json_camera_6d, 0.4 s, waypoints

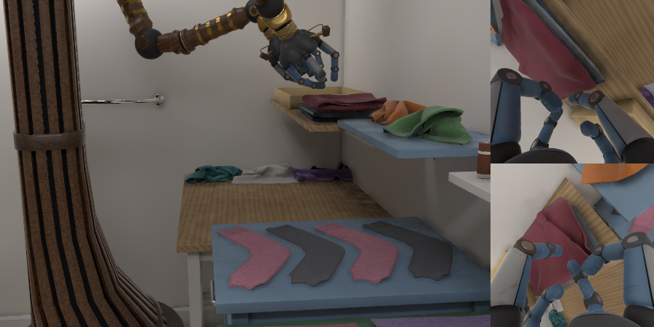R 225 -231 1624, 57 75 35, -81 59 5, 19, tips 0 -39 177, 34 0 132, 0 0 173, -34 0 133. L 207 -277 1834, 60 80 7, -80 59 5, 26, tips 0 4 175, 34 0 132, 0 -42 179, -34 0 132. Camera 1282, -1 -98 -20
{"right": {"position": [0.225, -0.231, 1.624], "rotation": [0.167, 0.312, -0.935, -0.807, 0.588, 0.052], "gripper": 0.019, "thumb": [0.000, -0.039, 0.177], "index": [0.034, 0.000, 0.132], "middle": [0.000, 0.000, 0.173], "ring": [-0.034, 0.000, 0.133]}, "left": {"position": [0.207, -0.277, 1.834], "rotation": [0.000, 0.089, -0.996, -0.803, 0.594, 0.053], "gripper": 0.026, "thumb": [0.000, 0.004, 0.175], "index": [0.034, 0.000, 0.132], "middle": [0.000, -0.042, 0.179], "ring": [-0.034, 0.000, 0.132]}}

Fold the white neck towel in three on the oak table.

{"right": {"position": [0.113, -0.258, 1.609], "rotation": [0.167, 0.313, -0.935, -0.810, 0.584, 0.051], "gripper": 0.019, "thumb": [0.000, -0.039, 0.177], "index": [0.034, 0.000, 0.132], "middle": [0.000, 0.000, 0.172], "ring": [-0.034, 0.000, 0.133]}, "left": {"position": [0.095, -0.303, 1.819], "rotation": [0.002, 0.089, -0.996, -0.807, 0.589, 0.051], "gripper": 0.027, "thumb": [0.000, 0.005, 0.175], "index": [0.034, 0.000, 0.132], "middle": [0.000, -0.042, 0.179], "ring": [-0.033, 0.000, 0.133]}}
